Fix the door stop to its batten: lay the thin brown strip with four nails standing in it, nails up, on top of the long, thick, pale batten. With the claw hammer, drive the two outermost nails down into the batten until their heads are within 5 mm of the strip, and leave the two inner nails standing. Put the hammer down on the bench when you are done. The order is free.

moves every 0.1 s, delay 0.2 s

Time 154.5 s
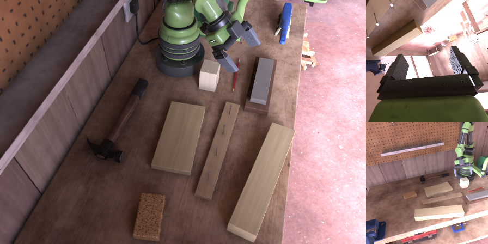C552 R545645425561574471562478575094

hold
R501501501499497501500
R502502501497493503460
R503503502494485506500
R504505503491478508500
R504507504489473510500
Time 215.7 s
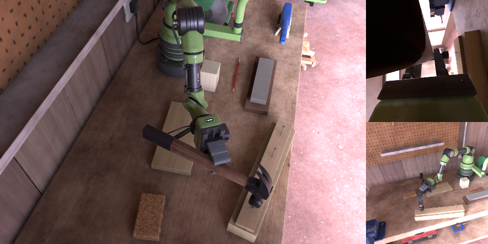C552 R525654348529501404498600500030

R497444504490500482500
R499489502500500499500
R502553498509501517500
R502528499504501508500
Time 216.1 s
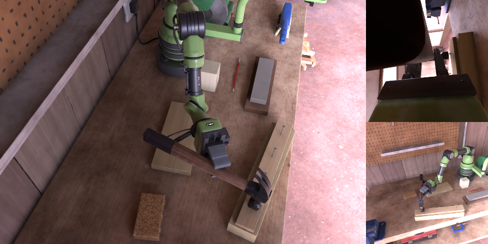C552 R524655348528501404498600500030

R497449502490500483500
R498464504495500490500
R501534498506501512500
R503551499508501515500
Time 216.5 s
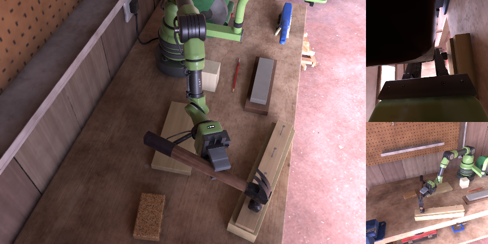C552 R525657348527502404496600501030

R499478501495500492500
R497448504492499484500
R499503500502500503500
R503556498509501517500
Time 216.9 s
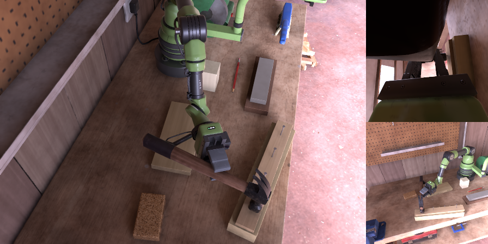C552 R525661348526505404493600503030

R501514500501501503500
R497443503489500482500
R498476502498500494500
R502545497508501515500
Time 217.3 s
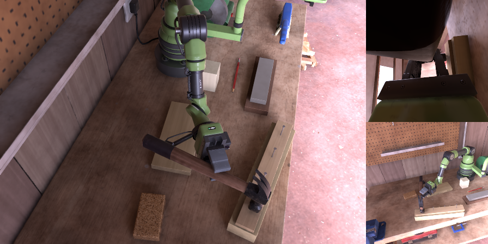C552 R525664347525505403491600503030

R502541499506501512500
R498460502491500487500
R498455504493499487500
R501519499504501508500
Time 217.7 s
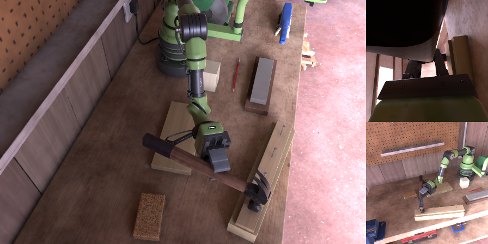C552 R525665347524506403489599504031

R503556498509501517500
R500496500498501498500
R496426504487499476500
R494417504487500476500
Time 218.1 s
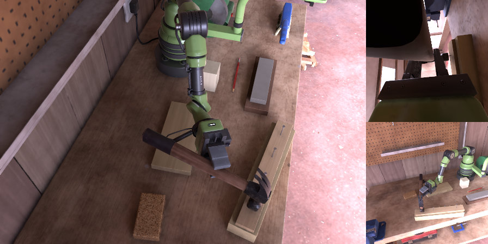C552 R525665347523506403488599503031

R495442502489500482500
hold
hold
hold
